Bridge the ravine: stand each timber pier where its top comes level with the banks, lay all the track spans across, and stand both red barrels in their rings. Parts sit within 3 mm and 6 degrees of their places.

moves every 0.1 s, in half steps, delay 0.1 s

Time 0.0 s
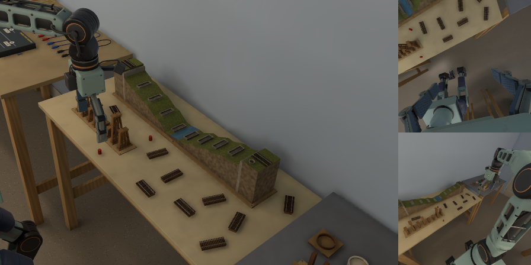C538 R439680484500600500549501413138e353611498

hold
B503498501
B510494504
B521489508
B531483513
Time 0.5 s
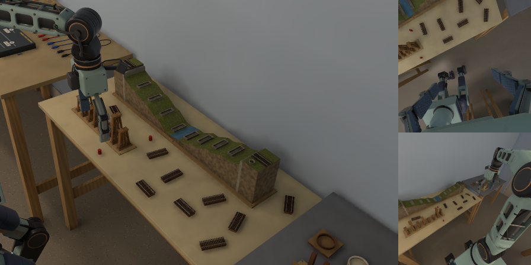C538 R442680485500600501549500413138e355611498

B541478517
B548475519
B554472521
B556470522
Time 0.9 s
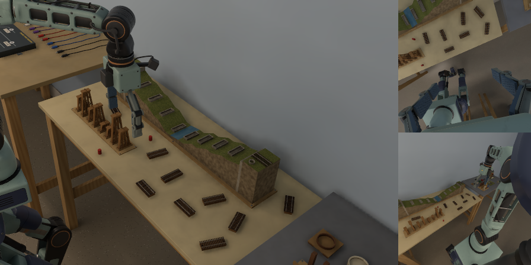C538 R463680491500600500554500416138e373611500

B556470523
B557470523
B555471522
B550473520
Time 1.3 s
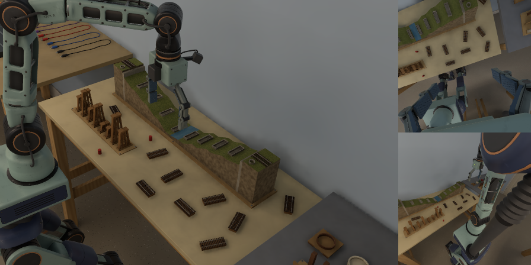C538 R491680501500600500559501420138e401611504

B543477518
B536481515
B526486510
B516491506
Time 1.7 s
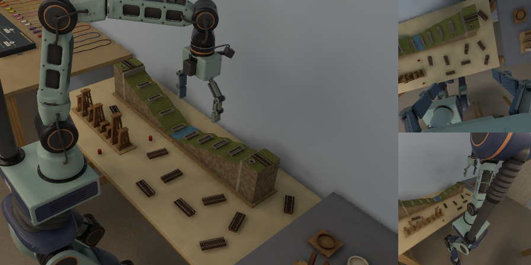C538 R511680510499600500563501423138e422611508

hold
hold
hold
hold
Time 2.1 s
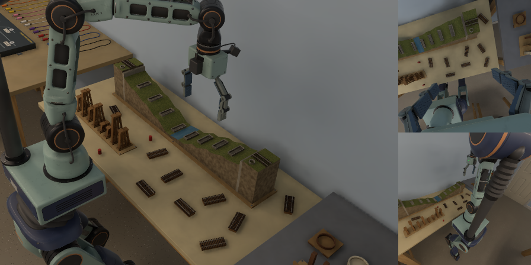C538 R513680511500600500564501423138e427611509

hold
hold
R485510515
R468520534500498500496
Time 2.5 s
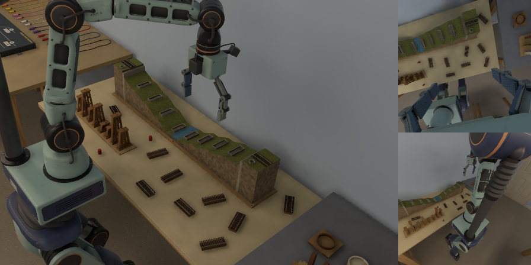C538 R513680511500600500564501423138e426611509

R449528552500490500500
R437536564500482500477
R435540570500472500500
R432540571500464500467
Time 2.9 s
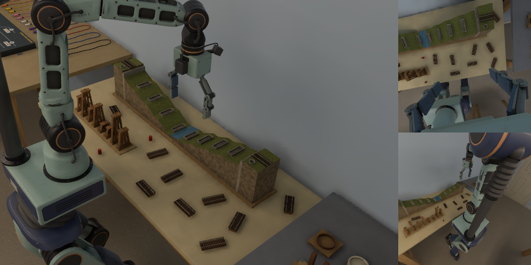C538 R502687523500600500571500430123e418610506

R433540569502460501500
R436538566502460501500
R463522541502476501500
R487508516501490503500e502500490
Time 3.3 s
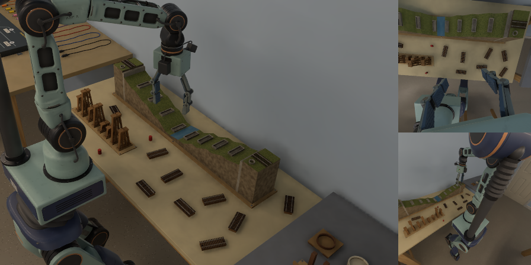C538 R488695538500600500588500452095e410610502

Re509500489
hold
Re505500489
R489506510500494500481
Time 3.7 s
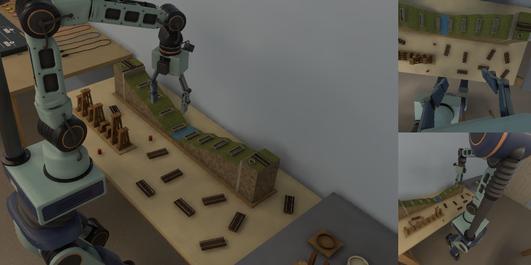C538 R488696538499600500589501454095e411610500

R464522539500474500500
R441536561498456499463
R432540571500450500500
R432542571500448500482
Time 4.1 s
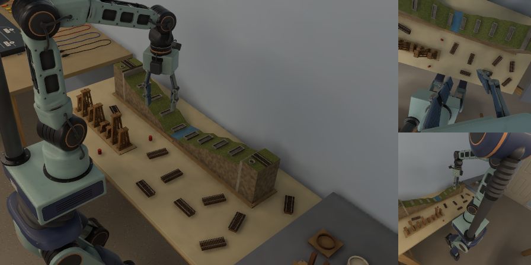C538 R479701547500600499597500475064e411610498

R431542573502448501500
R431542573502448501500
R431542573502448501500
R432540571502452501500
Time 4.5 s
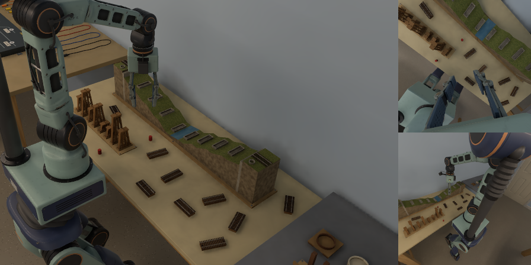C538 R464710562500600499599500513053e411610499

R430542572502454501500
R432544571502456501500
R435548570502458501500
R439552565502462501500
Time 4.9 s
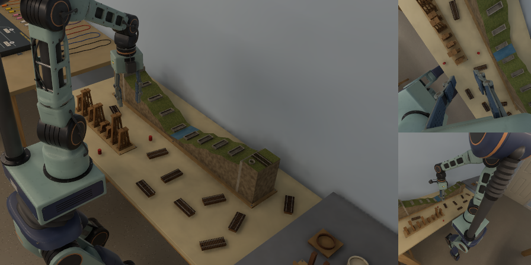C538 R450720578500600499589500546053e414610507

R441558560502468501500
R453560549502478501500
R471554531502488501500
R489540515
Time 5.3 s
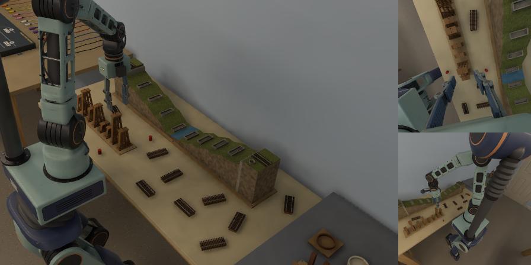C538 R438732589500600499577500564053e416611520

R496520505
hold
hold
hold
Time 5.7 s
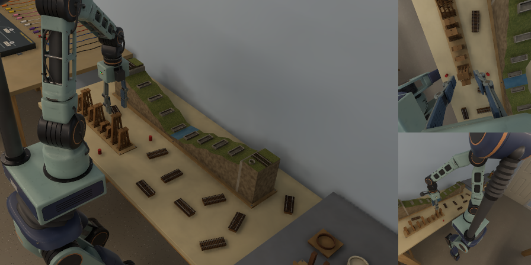C538 R437736591500600500576500564053e417612525

R499512493
R497524488
R497532492
R499532497
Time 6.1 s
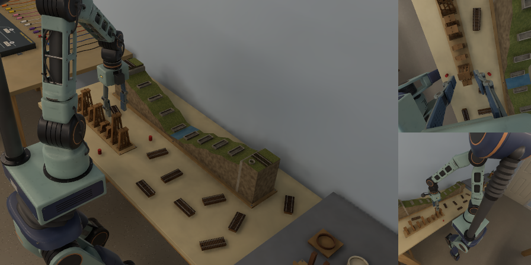C538 R437739589500600500577500564053e417612525

R500524500
R500516500
hold
hold
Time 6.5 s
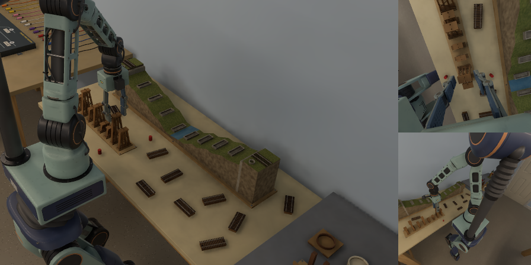C538 R437744589500600500577500564053e418613529

R500500500500500500460
R500500500500500500460
R500500500500500500460
R500500500500500500460
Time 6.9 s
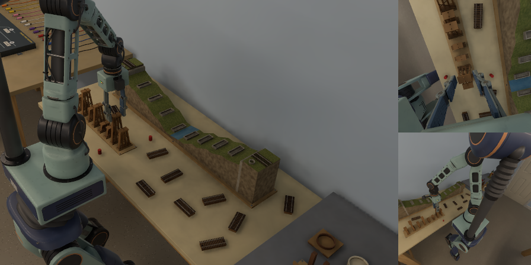C538 R437744589500600500577500564042e418613529

R500500500500500500464
hold
hold
hold
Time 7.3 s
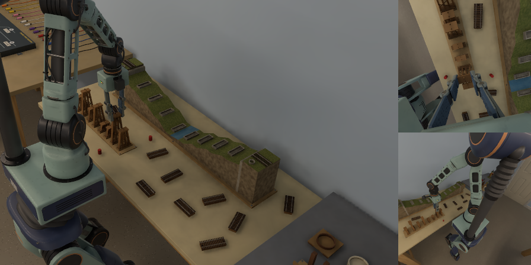C538 R437744589500600500577500564034e418613529

R500478500
R506458502
R533454519
R567464538
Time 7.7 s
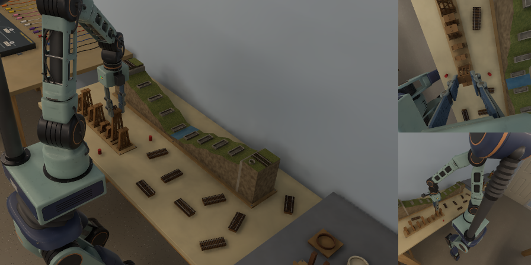C538 R438738589500600501577500564034e418612526

R600472541e521514542
R615480530
R620486515
R619490502
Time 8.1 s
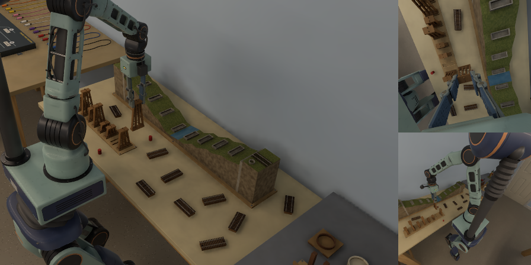C538 R459733597499600500577501564034e422615532

R613492505
R612494518499500497500
R604502536
R589508545
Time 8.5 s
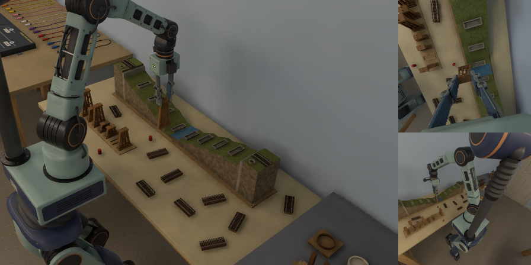C538 R484731600499600499577501564034e432619540

R563518540
R536524527
R516518513
hold
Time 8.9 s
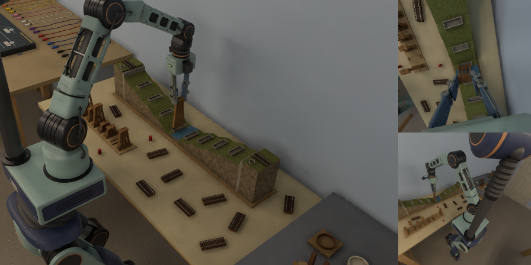C538 R496735607500600499577501564034e441627550

hold
hold
hold
hold
R498506506
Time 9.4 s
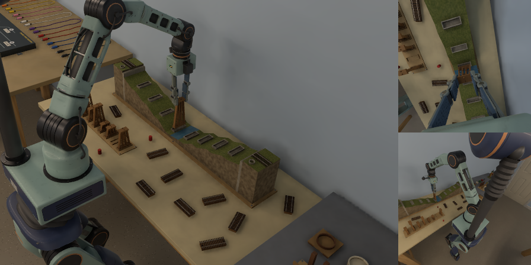C538 R496735607500600500577500564034e441627551

R496512509
R497516507
R499518502
R500516500
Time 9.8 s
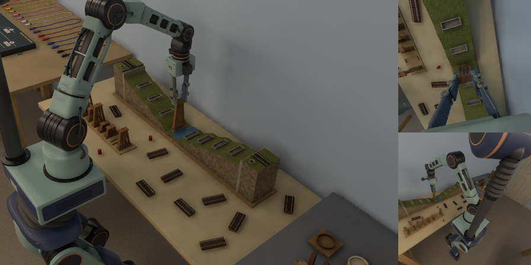C538 R496738608500600500577500564034e442628552

R500512500
R500506500
R500502500
hold
hold
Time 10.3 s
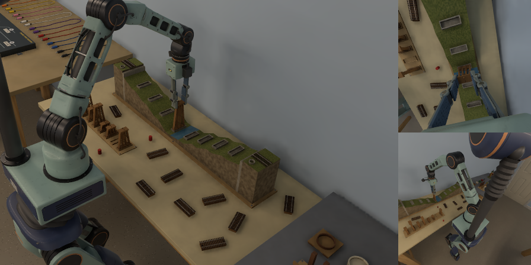C538 R496740608500600500577500564034e442629553

R500502500500500500520
hold
hold
hold
hold
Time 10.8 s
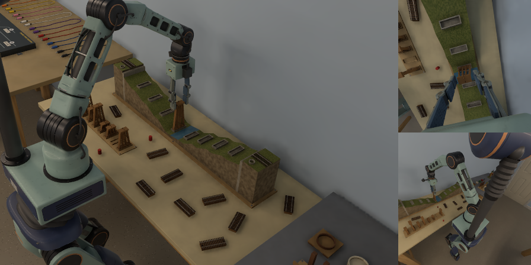C538 R496740608500600500577500564054e442629553

hold
hold
hold
hold
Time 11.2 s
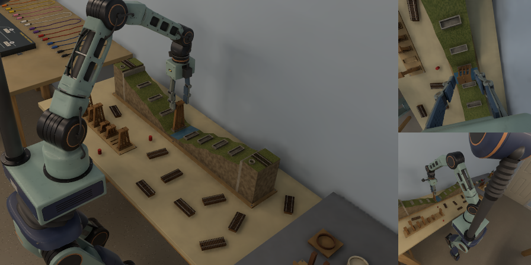C538 R496740608500600500577500564054e442629553

E502505
E508526
E517556
E525583
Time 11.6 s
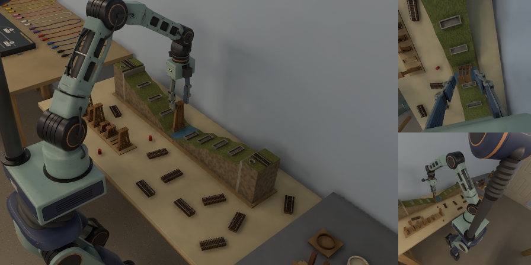C538 R496740608500600500577500564054e442629553

E529593
E525581
E516551
hold
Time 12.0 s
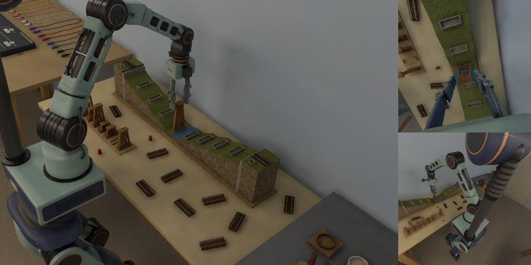C538 R496740608500600500577500564054e442629553

hold
hold
hold
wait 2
R500476500
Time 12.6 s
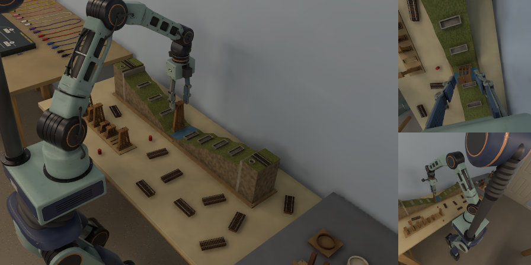C538 R496740608500600500577500564054e442629553

R494454501
R463448510
R426460520
R396476527
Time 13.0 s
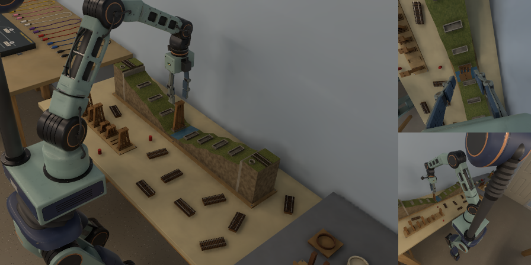C538 R493733609500600500577500564054e439626550

R382490531e444480491
R382500531e448486496
R390506529e459490498
R394508526e465494499
